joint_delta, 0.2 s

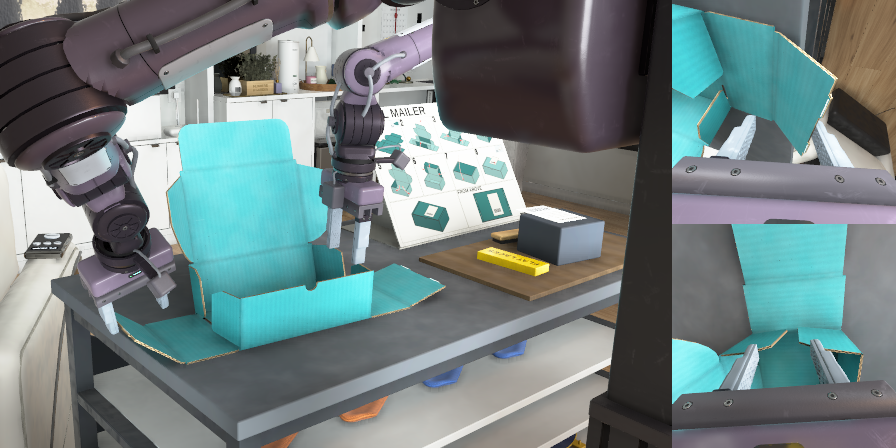R joints 85 24 -113 87 -63 -9 68, 501 -101 91, 10 -1 -99, -99 9 -10, 60. L joints 35 60 -62 93 -36 -15 99, 531 251 57, 43 -31 -85, 9 95 -30, 65. Torso joints 829. Base. Camera -388 679 462, 73 -62 -27, -64 -77 2

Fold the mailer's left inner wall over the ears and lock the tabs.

R496498498495503503497501 L513471487512485425499499 B500500500
